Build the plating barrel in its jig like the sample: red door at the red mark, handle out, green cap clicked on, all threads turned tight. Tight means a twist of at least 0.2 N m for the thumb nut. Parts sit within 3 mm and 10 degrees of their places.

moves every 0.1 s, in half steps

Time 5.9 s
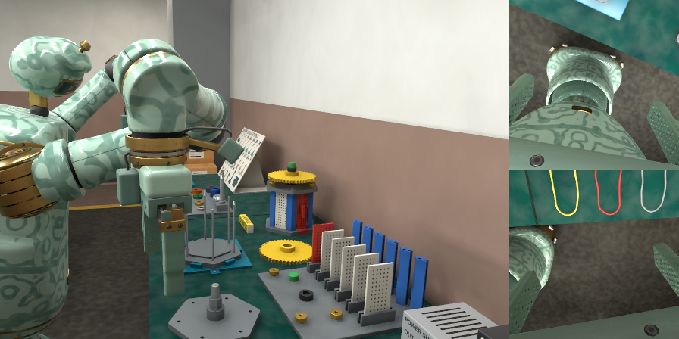C511 R477553361499600500543501410110e479515432 L432546497500600500543500410110e400488561

hold
R498492499 L498494499e493488496
R497478498e495486497 L497478498e483468489
R494462499501500498500e489474495 L494460499501500498500e475450487
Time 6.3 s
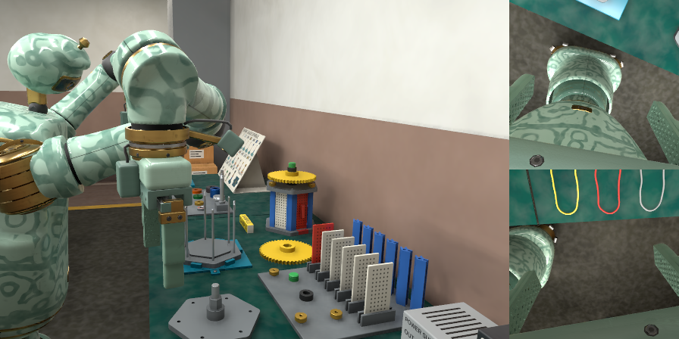C511 R477550361499600500543501410110e478514431 L432543496500600500544500410110e398484560

R494452499e486462496 L494450499e473442486
R498446499e483456497 L497446501e476444485
R502450501e485460498 L500450500e480450487
R502458501e487466499 L502458501e485456491
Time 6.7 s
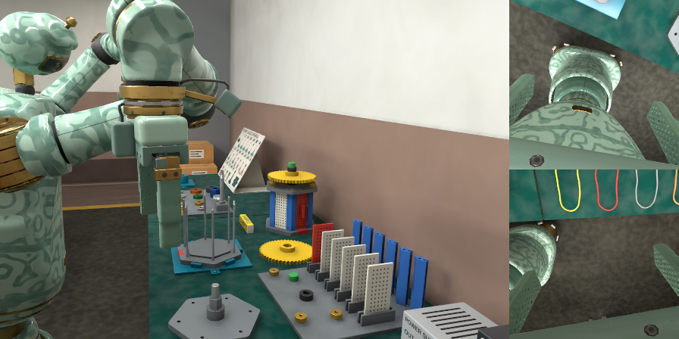C511 R477538360500600501543501410110e475505430 L431532496501600500543500410110e392472557

R500462500e488470500 L502464501e489460491
R502472501500500500500e491478499 L502472501e494464494
L502488501e499480497
L502500501499500502500e500494500
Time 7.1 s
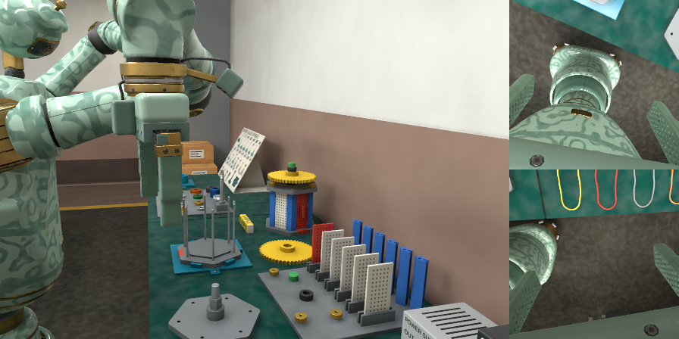C511 R477534360499600501543501410110e473500430 L432527497500600500543500410110e391465556

hold
hold
hold
hold
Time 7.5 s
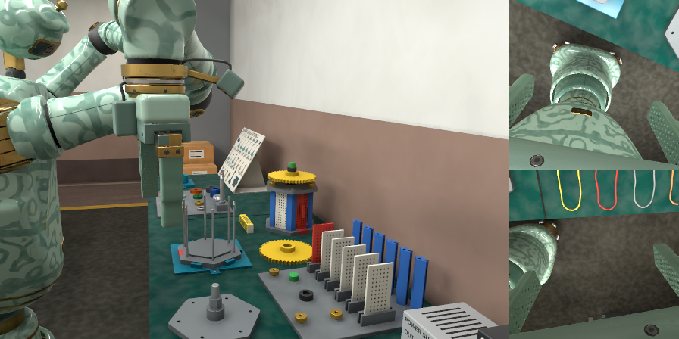C511 R477534361500600501543501410110e473500430 L432527497500600500543500410110e391465556

R498498499499500502500
R496500500
R491500499500500504500
R486500496499498506500
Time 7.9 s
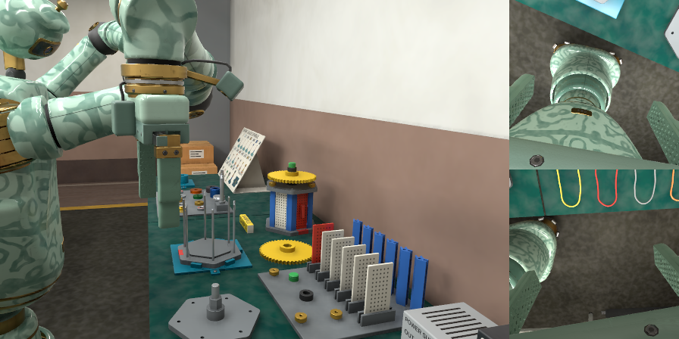C511 R476534360497600500544501410110e473500430 L432527497500600500543500410110e391465556

R483500494497498508500e497492505
R478500494495498511500e495488509
R474498493496496514500e496490502
R470498491495494516500e495488504
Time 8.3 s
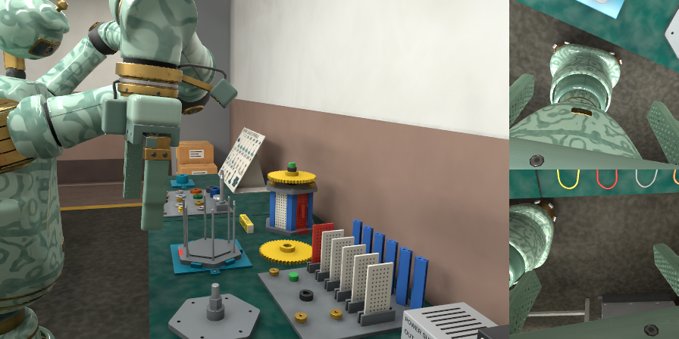C511 R472534359490599497545502411110e472499431 L432527497500600500543500410110e391465555

R465500488494494517500e494486506
R463498487493494519500e494486506
R463494484492492521500e494486506
R462492479491490523500e495486504
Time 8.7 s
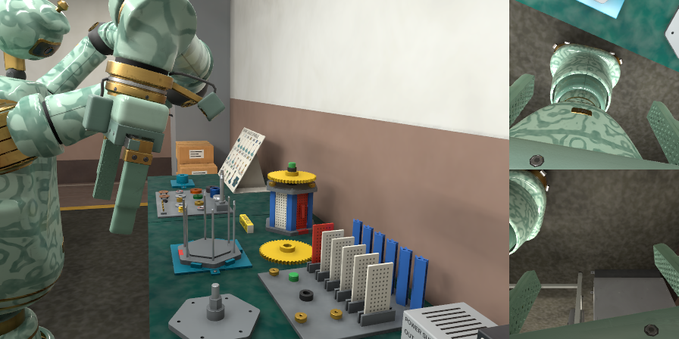C511 R463534356474596491550505414110e471495432 L432527497500600500543500410110e391465555

R461490476488488523500e492486509
R460486473487486525500e492486509
R462482470484484526500e490482508
R465480465481482526500e489482510
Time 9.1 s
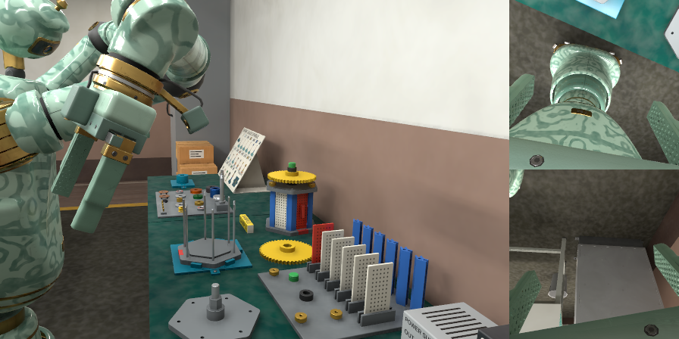C511 R455531349459588477559507419110e469492434 L432527497500600500543500410110e391465555

R470476461481480526500e488478509
R477472458480476525500e486478510
R484468453478472524500e485478512
R494464452476468523500e483476513
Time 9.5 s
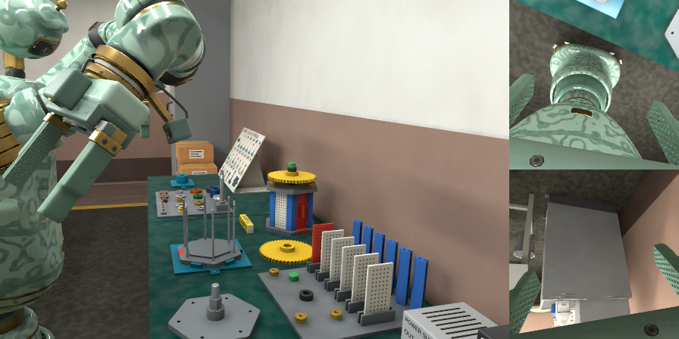C511 R451525339450575456572508431110e466486436 L432527497500600500543500410110e391465555

R508462449475464522500e482476515
R521460447473462521500e483478513
R534458448472458518500e481476512
R551456452472452515500e477474514
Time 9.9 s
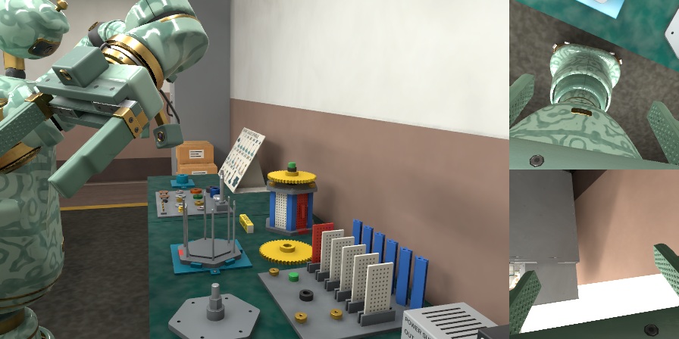C511 R457516328458556429589508454110e462481438 L432527497500600500543500410110e391465555

R566456458472446511500e475472513
R583456469474444508500e474472515
R597456480475440506500e475476513
R608458492474436505500e475478513
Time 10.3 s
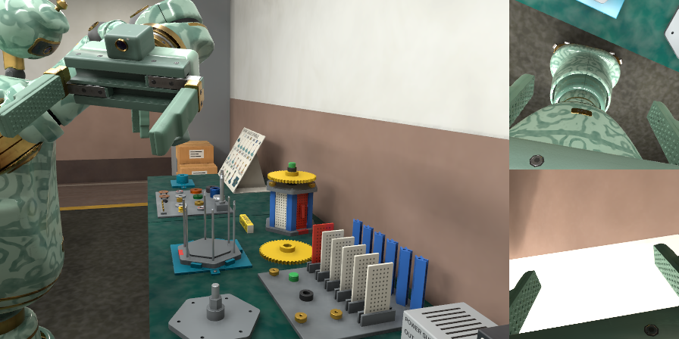C511 R476507322491539408599509494110e457475440 L432527497500600500543500410110e391465555

R613458507474434505500e477482514
R611460519475434506500
R604462526475434510500
R592466531471438517500
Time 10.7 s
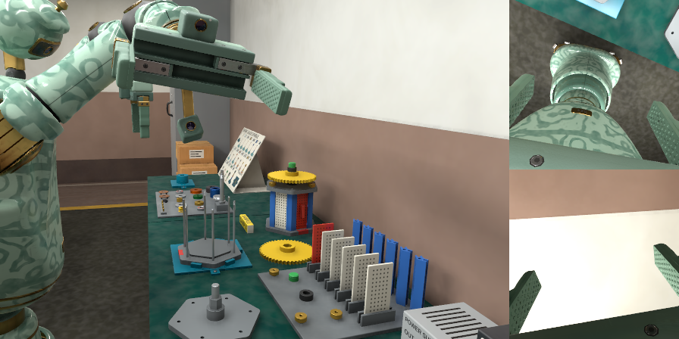C511 R500499326535522409590519539110e454472443 L432527497500600500543500410110e391465555

R574472532464442525500e518534516
R555476529457448535500e534558517
R539482529449454544500e542574516
R528486531442458551500e545590514
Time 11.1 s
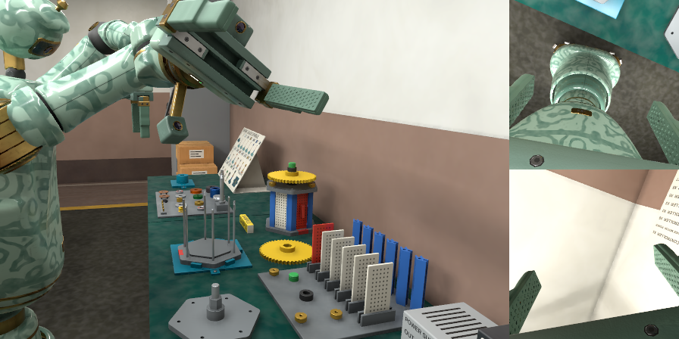C511 R511494333563509423560558555110e459483446 L432527497500600500543500410110e391465555

R521490539438460558500e545606511
R519502554438460563500e540614508
R517516567437460567500e531618503
R513532574437460572500e524620496
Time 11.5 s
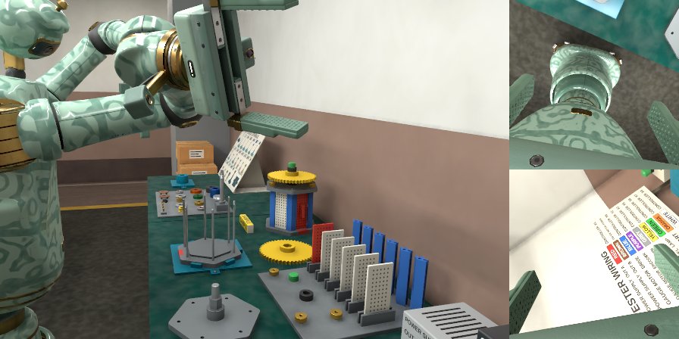C511 R515496345579513440506596528110e467506448 L432527497500600500543500410110e391465555

R506548579439460575500e515620495
R499560582438462577500e506622487
R492564575436464578500e501626472
R494550555431466570500e499628445
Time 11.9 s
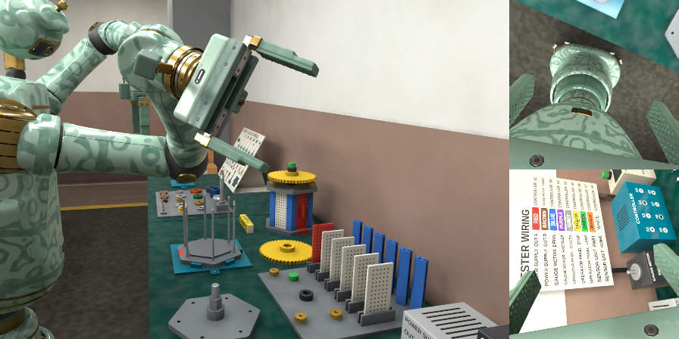C511 R514509362580535451449583477110e469533446 L432527497500600500543500410110e391465555

R514516527425468553500e501622404
R539476505427468528500e503596373
R558452501435464509500e501568357
R564446507443460500500e494542353
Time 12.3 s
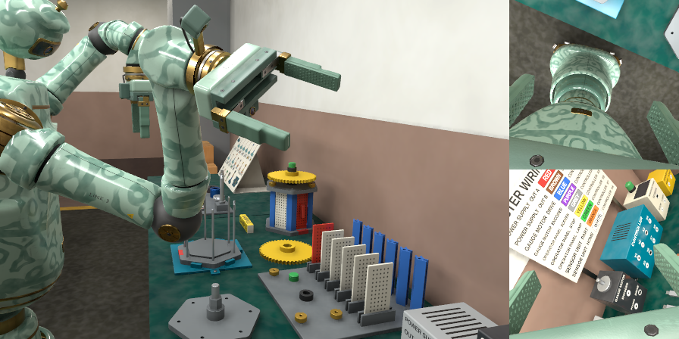C511 R524503364585526454447547429110e469555421 L432527497500600500543500410110e391465556

R561454516450458502500e486526355
R554474526455458508500e477512359
R550496533459458513500e469500363
R542514538464458520500e463486369
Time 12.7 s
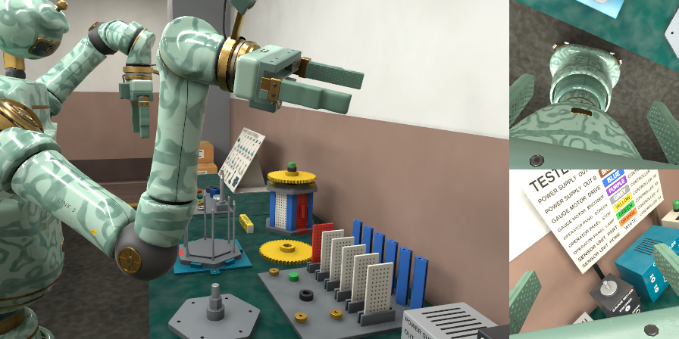C511 R534499368593521470466520408110e465558390 L432527497500600500543500410110e391465556

R536532541469458528500e461470377
R528550546473458535500e461458391
R521570553480460544500e466444406
R514582558488464549500e478436430
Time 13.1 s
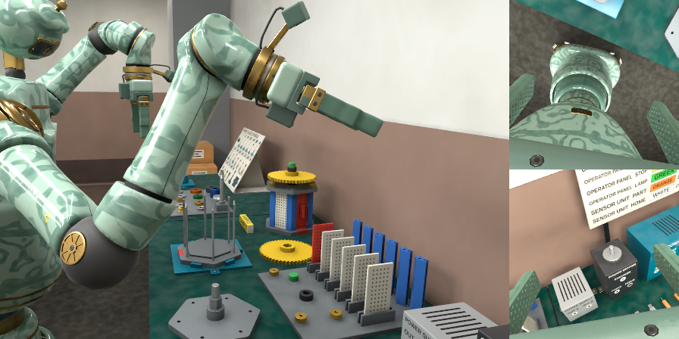C511 R541512379589546493496494400110e457549367 L432527497500600500543500410110e391465556

R505584553496474552500e490440456
R497574543501484548500e500448477
R492564532504490543500e504456486
R488558523505496538500e505462491
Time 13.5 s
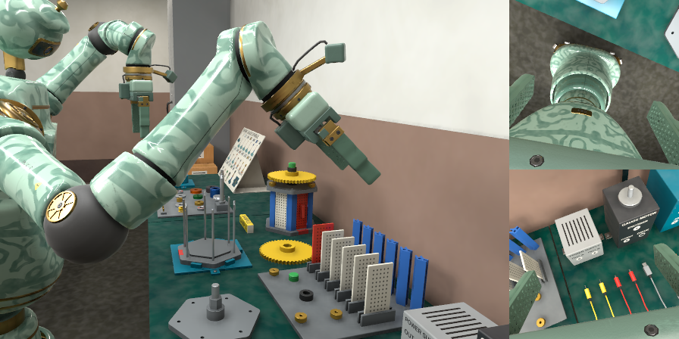C511 R541528387569573502508495400110e456538361 L432527497500600500543500410110e391465555

R485554512503500537500e505466496
R483548504502504534500e503466495
R479544496502506534500e502472497
R477542488502508532500e502476497
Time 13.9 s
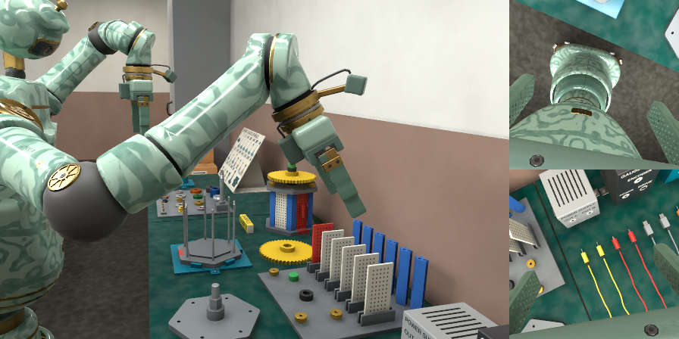C511 R537539387548588501504499400110e457531360 L432527497500600500543500410110e391465555

R477538484501508529500e499476494
R476534478502510527500e499478494
R474528477501512524500e499480494
R475526475501512524500e497480493
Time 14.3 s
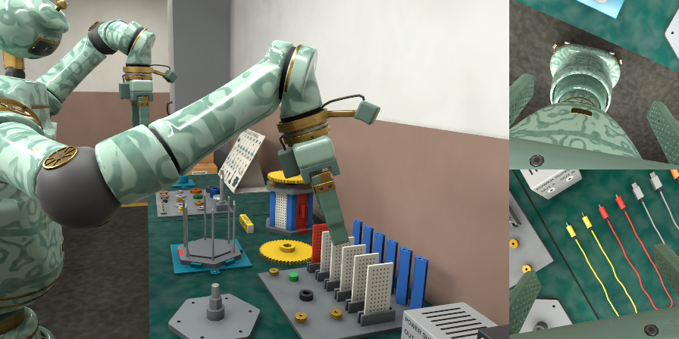C511 R532546383529596499496500400110e457526359 L432527497500600500543500410110e391465555

R476524474501512522500e497482493
R476520474502512520500e494488494
R477518476503512518500e494488494
R479516477501512517500e496488495
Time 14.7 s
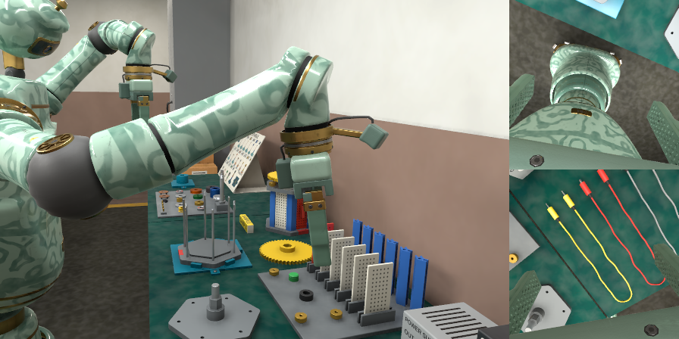C511 R527551378516599499488501401110e455523357 L432527497500600500543500410110e391465555

R480514478501510514500e494492494
R482512480502510513500e496492495
R482508480500510512500e499490497
R484506483501508510500
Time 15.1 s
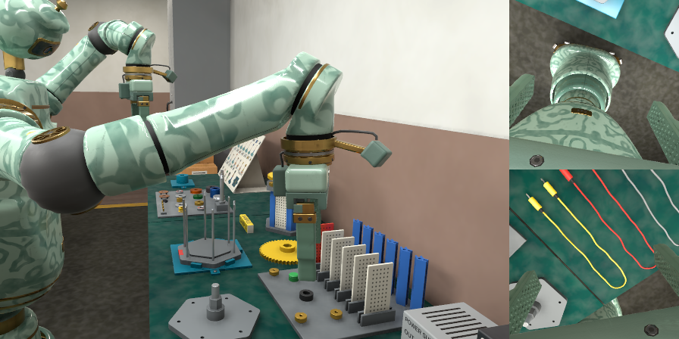C511 R523554373505600499479500402110e455521356 L432527497500600500543500410110e391465556

R487506487502506508500
R490506489500504507500
R492504490500504504500
R494502494501504503500
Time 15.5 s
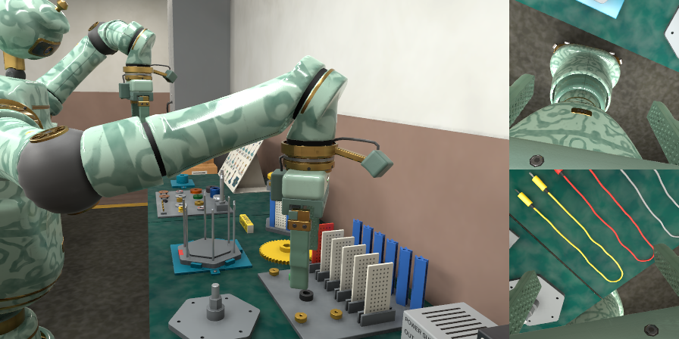C511 R521555371501600500476500403110e454521355 L432527497500600500543500410110e391465555

hold
hold
R497500501500500500460 L499498502
R499510502500498500460 L494500513
R498518503500498500460 L488504528
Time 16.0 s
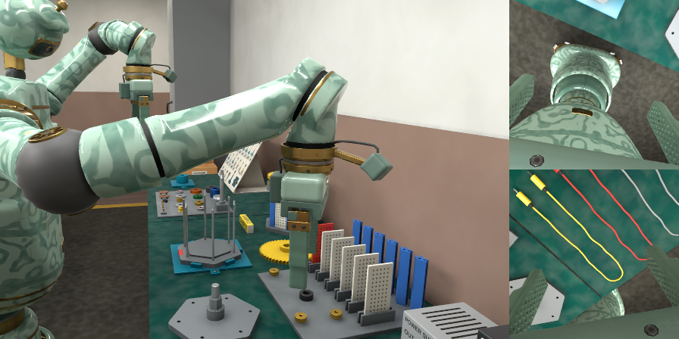C511 R521556371500600500475500403081e454521355 L432527498500600500543500410110e390465556

R498522503500498500460 L479508553
R499520502500500500470 L469510577
R499510502 L460514600
L455516615
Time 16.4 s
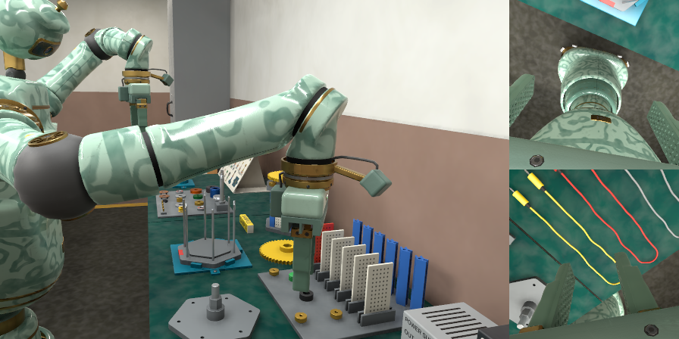C511 R521560371500600500476500403040e453522355 L425530514500600499543499410110e380469570

L453518622
L453518622
L453518622
L453516622
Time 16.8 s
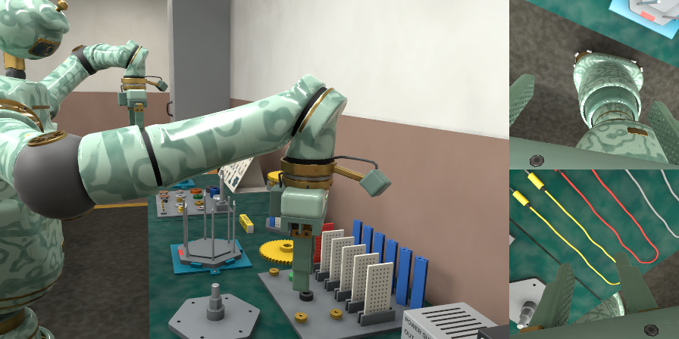C511 R521560371500600500476500403040e453522355 L416534540501600499543499410110e360481587

L452516623
L453518622
L453518622
L454518620
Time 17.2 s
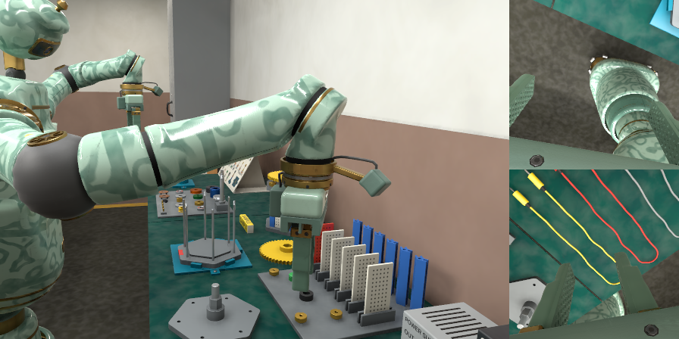C511 R521560371500600500476500403040e453522355 L406538566501600499543498410110e340496595

L457516608
L463512590
L474508564
L485506540
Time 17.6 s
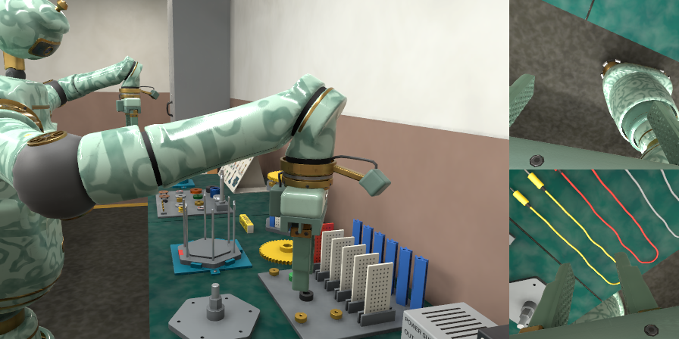C511 R521560371500600500476500403040e453522355 L398541586501600499543498410110e329507596

L493502519
hold
hold
hold
hold
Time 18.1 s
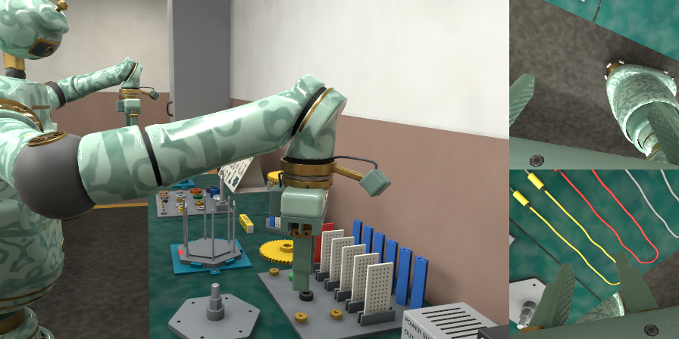C511 R521560371500600500476500403040e453522355 L397542588500600500543499410110e328508596

R500514500
R500526500
R498528499
R497524501
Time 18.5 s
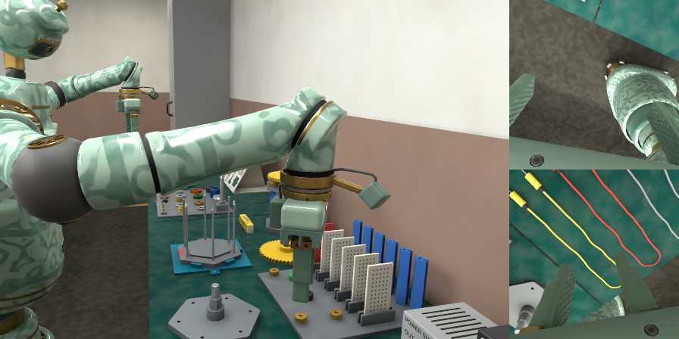C511 R521565371500600500476500403040e453523354 L397541588500600500543499410110e328508596

R497512501
hold
hold
R500500500
hold
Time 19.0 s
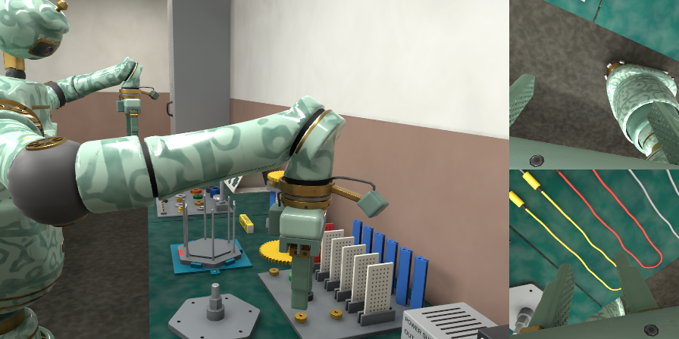C511 R521567371500600500476500403040e452524354 L397541588500600500543499410110e328508596

B501498503
B504492513
R501500498 B508483527
L504500498502500501500 B512474540
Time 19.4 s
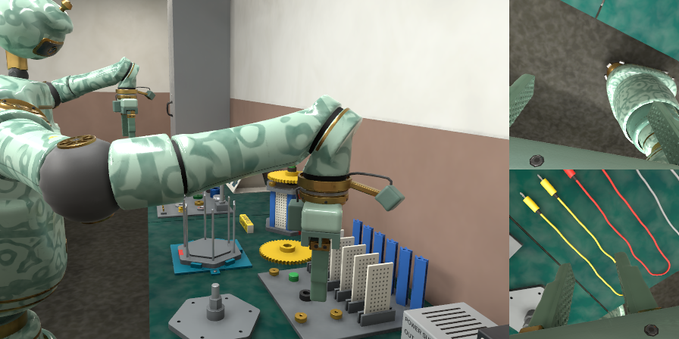C511 R530566377500600500481500402040e460524355 L394542587501600500549499413110e326508592

B515467551
L501498498 B518461560
B521457568
B523454572
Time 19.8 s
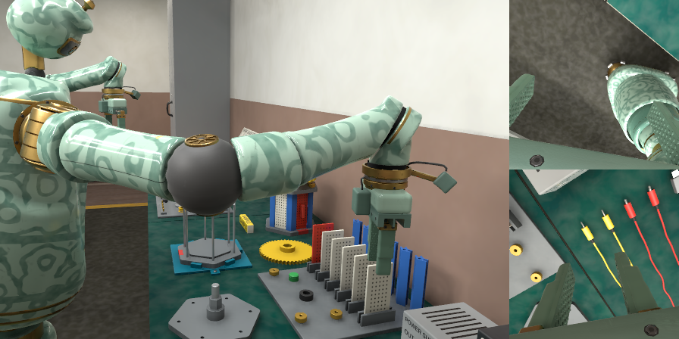C511 R558567400500600500500500400040e491524365 L384541580500600500564500423110e317507574

B523453573
B523454571
B521457567
B518463559
